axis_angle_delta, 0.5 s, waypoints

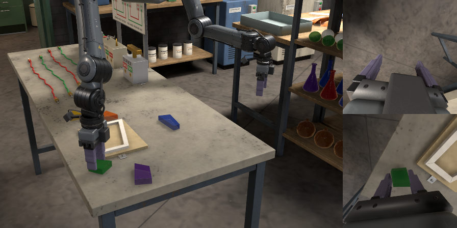R 142 -766 36, 0 -1 -100, -8 100 -1, 46. L 506 60 11, 0 0 -100, 0 -100 0, 94. Base. Camera 727 -1632 674, -33 84 -43, 93 36 -1

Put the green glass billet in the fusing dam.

right position: -2.2 5.8 5.5; rotation: 0.01 0.00 1.00 9.3; gripper: 3.6
left position: 0.0 -0.1 0.0
base: 0.0 0.0 0.0
